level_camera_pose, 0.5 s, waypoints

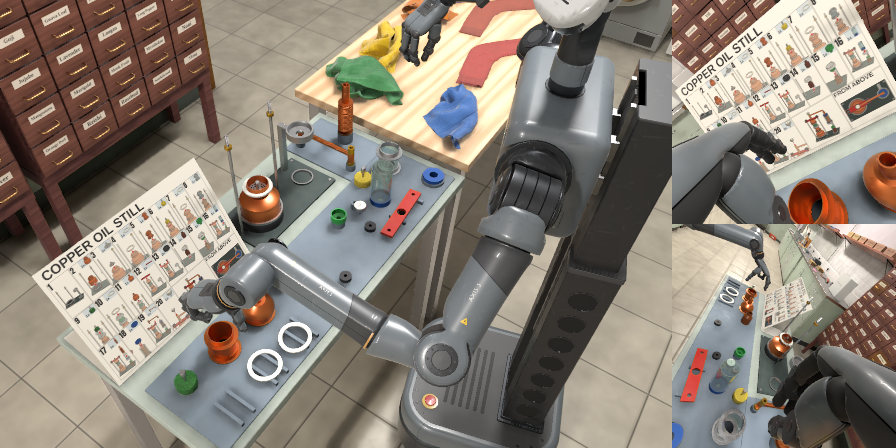R 201 837 1292, 0 100 0, -87 0 -49, 9, tips 17 34 123, 25 60 124, 6 59 125, -13 40 67. L -240 1044 691, 1 100 1, 91 0 -43, 96, tips 17 10 123, 29 -104 124, 6 -104 125, -13 -40 66. Base. Camera 1956, 0 74 67, 100 0 0
R550709573500600500413500451009t500500500i500500500m500500500r500500500 L440761423501600501591500457096t500500500i500500500m500500500r500500500 B500500500

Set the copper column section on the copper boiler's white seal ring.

Rt500499500i500501500r500500499 L439768422500600500591500458096
